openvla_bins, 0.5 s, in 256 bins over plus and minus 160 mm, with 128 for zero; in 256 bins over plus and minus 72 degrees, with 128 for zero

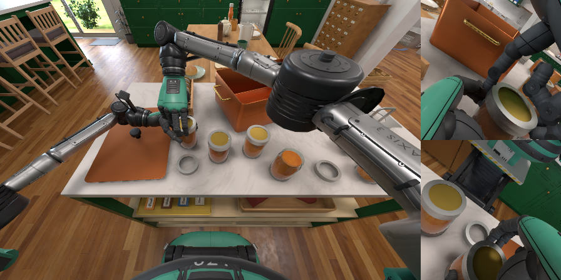R -80 -51 438, 0 62 78, 0 78 -62, 62, tips 15 6 125, 24 84 125, 6 83 125, -10 41 63, -21 40 57. L -80 -24 478, 72 68 -10, -64 61 -47, 57, tips 15 -10 125, 24 -82 125, 7 -82 125, -10 -43 56, -22 -42 50. Base. Head 0 43. Camera 416, 0 -61 -79

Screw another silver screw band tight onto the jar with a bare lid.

128 129 129 129 185 202 127 128 124 129 128 129 128 128 128 128 128 128 125 128 128 126 128 128 128 128 128 128 113 128 128 128 128 128 128 128 128 128 128 128 128 128 128 128 128 128 128 128 128
